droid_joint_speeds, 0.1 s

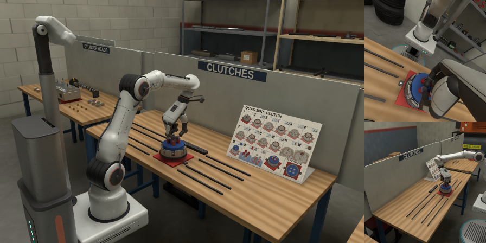R joints -14 24 80 -35 124 157, 547 127 117, 18 -3 -98, -97 12 -19, 3, tips 22 48 154, 26 85 156, 9 61 98, -13 57 88, -30 57 79. Torso joints 389. Base. Camera -380 -932 755, 62 69 -36, 75 -66 2

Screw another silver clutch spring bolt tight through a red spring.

[0.00, 0.00, 0.00, 0.00, -0.01, 0.00, 0.93, 0.003, 0.021, -0.001, 0.000, 0.000, 0.000, 0.000, 0.010, 0.034, 0.000, 0.000, 0.000, 0.000, 0.000, 0.000, 0.001, 0.000, 0.000, 0.00]
